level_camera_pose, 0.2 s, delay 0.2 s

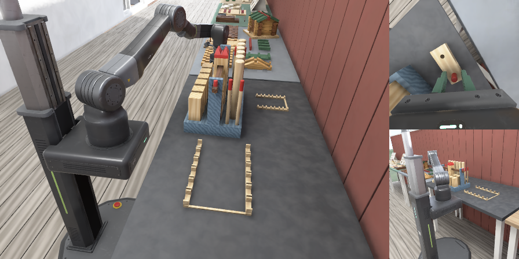R 137 586 1424, 0 100 0, 62 0 79, 34. Base. Camera 1454, 1 56 83, 100 -1 0
R534647606500600500562500579034 B500500500

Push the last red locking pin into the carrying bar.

R534647606500600500562500579000
